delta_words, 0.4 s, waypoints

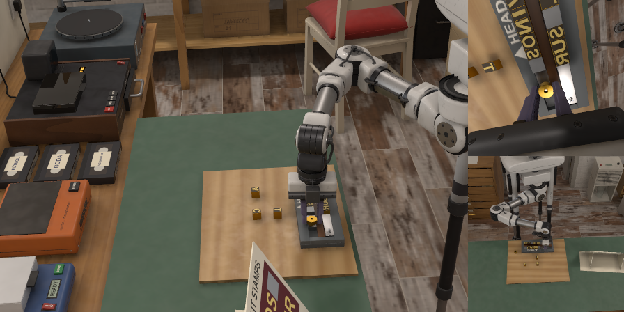R 129 1101 1394, 0 100 0, 100 0 -5, 24. Base. Camera 1150, -3 55 84, 100 5 0

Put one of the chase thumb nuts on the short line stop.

R down 1 cw 1 open 15 B500500500
